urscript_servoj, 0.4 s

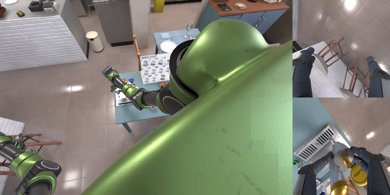R joints 3 26 61 -10 -109 -23, 618 -251 963, 26 8 -96, 91 32 28, 39, tips 0 -27 145, 12 30 147, -12 30 147. L joints 18 36 57 -13 -103 -16, 688 442 1044, 45 16 -88, -89 4 -45, 126, tips 0 75 145, 12 -74 147, -12 -74 147. Torso joints 831. Base. Head -48 63. Camera 78 -45 1816, 30 -34 -89, -74 -67 0
servoj([0.0483, 0.4607, 1.0582, -0.1702, -1.9000, -0.4028]) # right
rq_move(175) # right
set_thumb([0.000, -0.027, 0.145]) # right
set_index([0.012, 0.030, 0.147]) # right
set_middle([-0.012, 0.030, 0.147]) # right
servoj([0.3097, 0.6315, 0.9966, -0.2203, -1.7982, -0.2828]) # left
rq_move(0) # left
set_thumb([0.000, 0.075, 0.145]) # left
set_index([0.012, -0.074, 0.147]) # left
set_middle([-0.012, -0.074, 0.147]) # left
set_torso([0.831])
set_base([0.000, 0.000, 0.0000])
set_head([-0.8343, 1.0998])

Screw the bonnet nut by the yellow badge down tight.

servoj([0.0523, 0.4550, 1.0684, -0.1393, -1.9055, -0.3383]) # right
rq_move(206) # right
set_thumb([0.000, -0.008, 0.138]) # right
set_index([0.012, 0.012, 0.141]) # right
set_middle([-0.012, 0.012, 0.142]) # right
servoj([0.3100, 0.6307, 0.9983, -0.2201, -1.7988, -0.2833]) # left
